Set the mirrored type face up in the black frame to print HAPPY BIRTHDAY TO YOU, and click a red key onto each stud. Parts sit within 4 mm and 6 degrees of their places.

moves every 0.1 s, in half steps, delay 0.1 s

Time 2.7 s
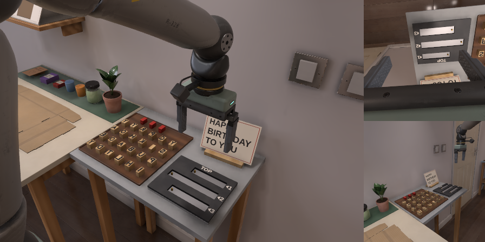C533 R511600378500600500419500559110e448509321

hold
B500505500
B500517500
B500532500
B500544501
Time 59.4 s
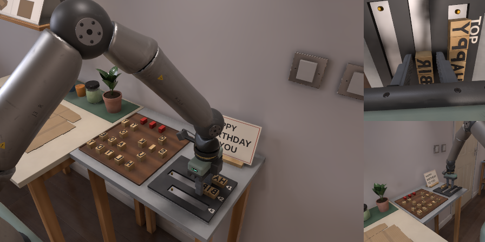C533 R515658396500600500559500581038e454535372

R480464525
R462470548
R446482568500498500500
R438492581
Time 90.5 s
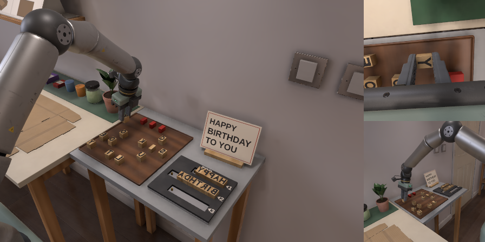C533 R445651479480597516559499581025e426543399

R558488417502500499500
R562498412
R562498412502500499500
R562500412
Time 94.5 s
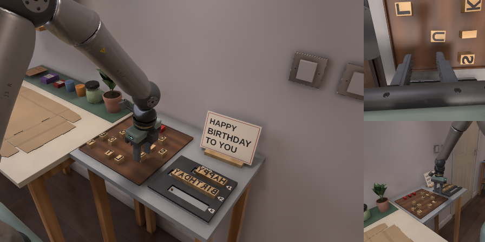C533 R463650424490599507556500583038e429523376

R405502540495496492500
R408504538495498492500
R422508531495498492500
R444514524495496492500
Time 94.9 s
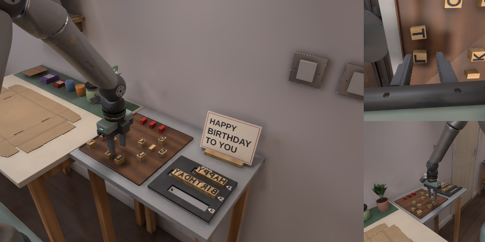C533 R443651432497600503554499584038e415523380

R466516514494498494500
R483514506496500498500
R494508502
hold
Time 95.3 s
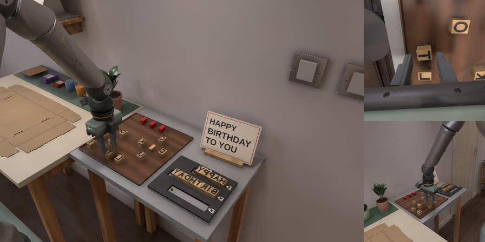C533 R438654434500600500553500585038e411525384

hold
hold
R500512500500498500500e508506505
R500524500e512512511
R501526502
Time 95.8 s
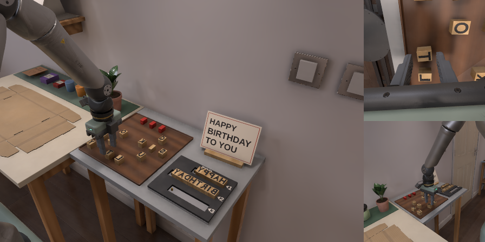C533 R438656434500600500552500585038e412526385

R500522500
R500512500
hold
hold
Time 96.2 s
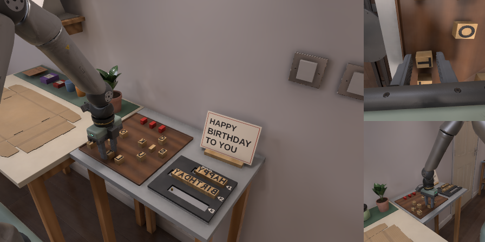C533 R438659434500600500552500585038e413528387

R500500500500500500462
hold
hold
hold
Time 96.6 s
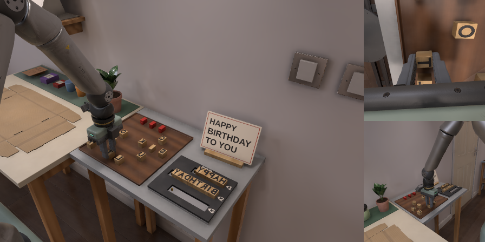C533 R438659434500600500552500585025e413528387

R500488500
R500468500
R512456492502500499500
R533454477
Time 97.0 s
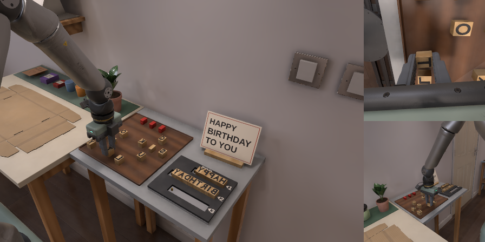C533 R439653434500600500552500585025e412525383

R556464461502502499500
R572480449
R580494443502502499500
R582498442502502499500
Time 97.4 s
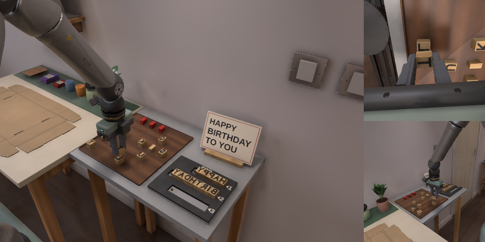C533 R454648423501600502554498584025e418521375

R582500442501502497500
R582500442501502497500
R582500442502504499500
R580500444502504499500
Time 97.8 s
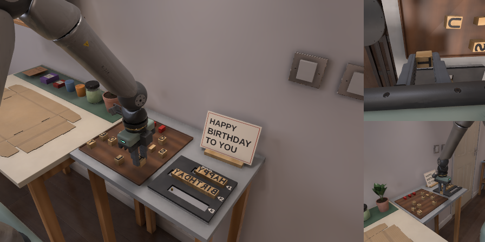C533 R472648410502600503555497583025e427520370

R580500444
R582500442501502497500
R582500442503502498500
R582500442503502498500
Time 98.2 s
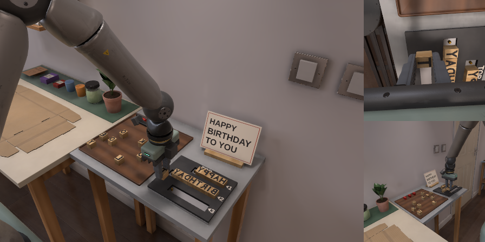C533 R490648398503600504556495582025e436521366

R582500442
R582502442501502497500
R573506448502504499500
R558508458502504499500
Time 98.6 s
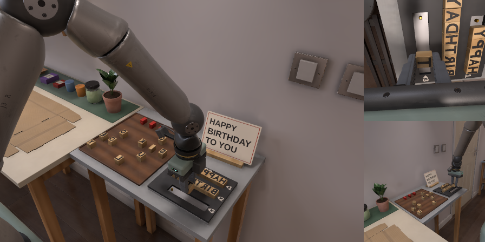C533 R508649385504600506558493581025e447525361

R541510471
R525512484501500497500
R512510492
R503504498
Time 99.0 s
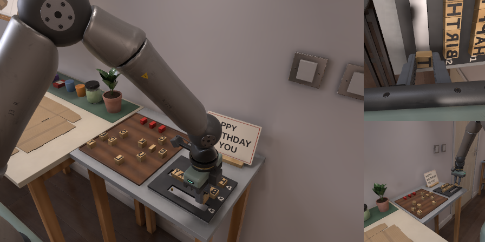C533 R514651381505600506559492581025e451527360

R500500500
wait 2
R500516500
R502530499
R502528496
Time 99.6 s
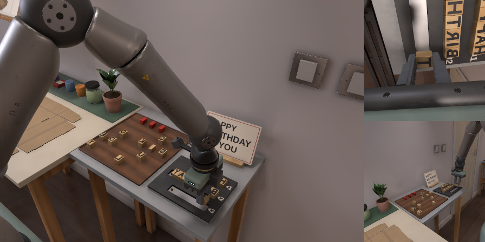C533 R514654380505600506558492581025e453529361

R501518494
R501514497494500506500
R503512501488500510513
R501508502490500507500
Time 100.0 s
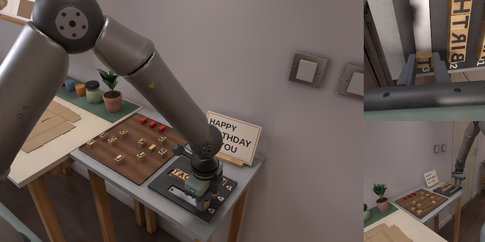C533 R515658380502600503559496581025e456532364

hold
hold
R500496500
R500482500
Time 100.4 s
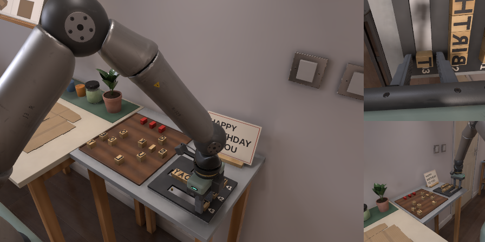C533 R515658380500600500559500581038e456532365

R496468505
R480464525500502500500
R461470547
R447482565
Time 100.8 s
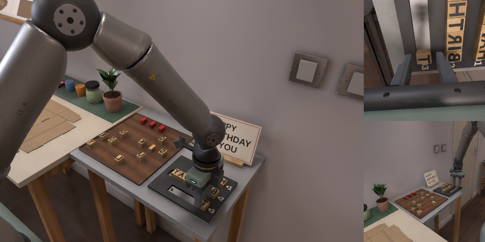C533 R512652384500600501559499581038e449528366

R437492576500502500500
R433498581
R432500579500502500500
R433500581500502500500
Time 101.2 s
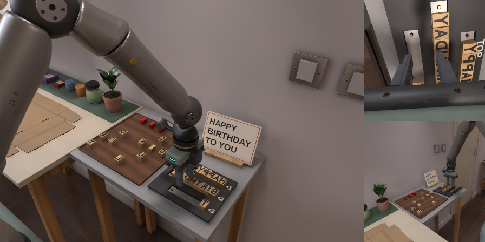C533 R498650401500600500560500580038e440527373

R433500581
R433500581501502502500e470504527
R435500580e471506528
R434502578500502500500e466508532
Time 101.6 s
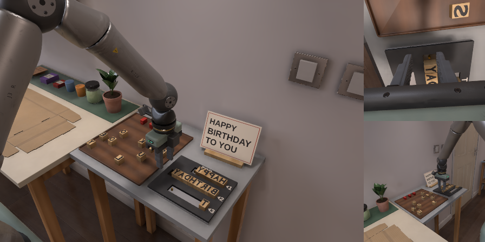C533 R483650419500600500561500579038e432527379

R432502579
R433500581500502500500
R435498580500502500500
R432500579500502500500
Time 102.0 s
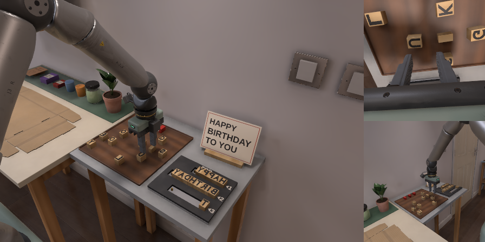C533 R468650436500600500563500578038e424530387

R432502579
R433502581500502500500
R437504579
R447508565501502502500
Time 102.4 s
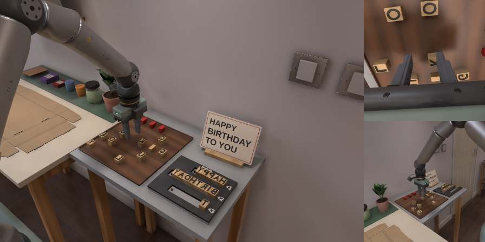C533 R455650452501600500564500577038e417534393

R459512548
R476514530
R486514516500502500500
R494508506
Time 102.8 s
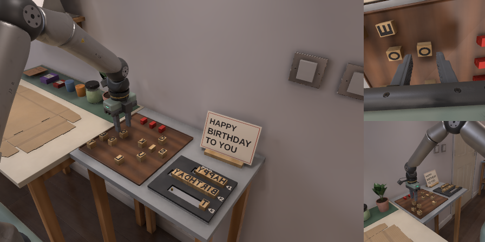C533 R445653464500600500565500576038e413540400

hold
hold
R502512499502498499500
R502524499
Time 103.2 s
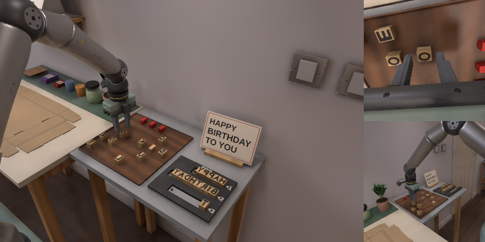C533 R445654464500600500565500576038e413540400

R500526500500498500500
R501520502
R500512500
hold
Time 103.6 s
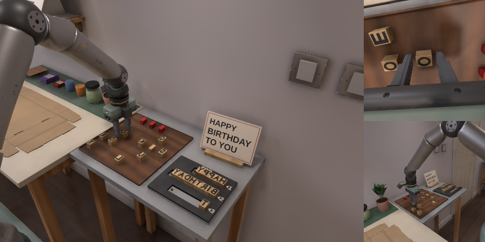C533 R445659464500600500564500577038e414543402

hold
R500500500500500500462
hold
hold
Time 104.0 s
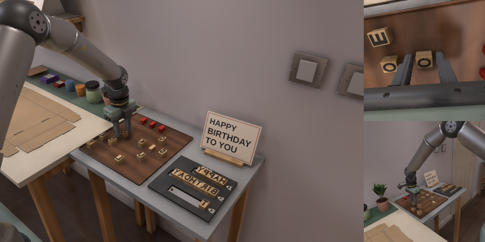C533 R445659464500600500564500577025e413543402

hold
R500496500
R500478500
R502460496
R518454479
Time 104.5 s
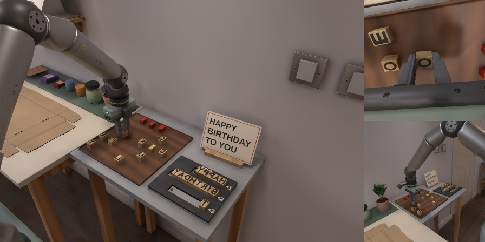C533 R445656464500600500564500577025e413540400

R535458458502498499500
R551472439
R558488427
R563496424500498500500
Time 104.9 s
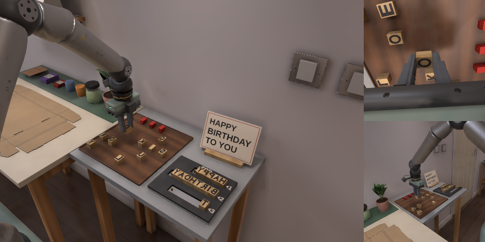C533 R454649453501600501563498577025e417532391

R562498422502498499500
R562500422
R561500425501498497500
R561500425
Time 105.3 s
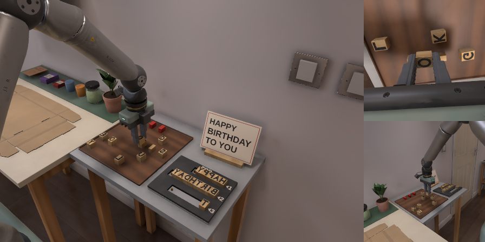C533 R467648436501600502562497578025e424528383

R562500422502498499500
R563500424
R563500424502500499500
R563500424
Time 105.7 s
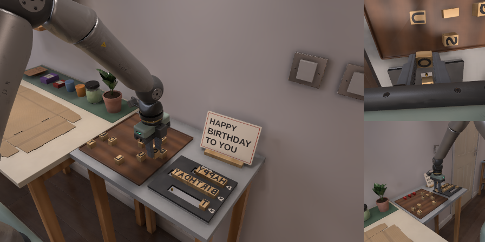C533 R481648419502600504561496579025e432525376

R562500422501498497500
R563500424
R562500422502498499500
R563502424
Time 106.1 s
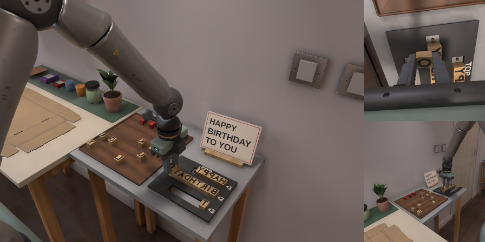C533 R495648402504600505560494580025e439524368

R559502426502498499500
R551506439
R540510451501500497500
R525512469501500497500
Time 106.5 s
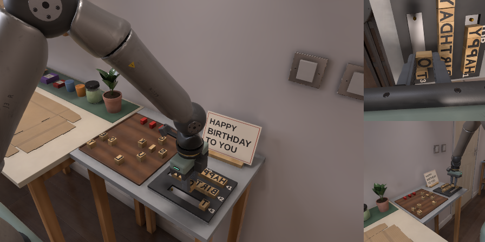C533 R507649387504600506559493580025e447525362

R514512484
R506508494
hold
hold
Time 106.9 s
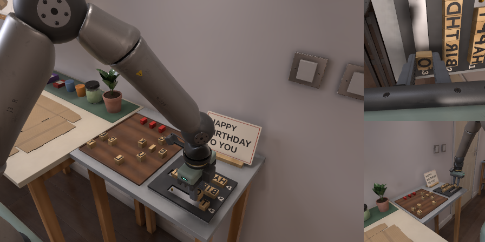C533 R510651384505600506559492580025e449526362

hold
R502514499
R502528499
R501528497
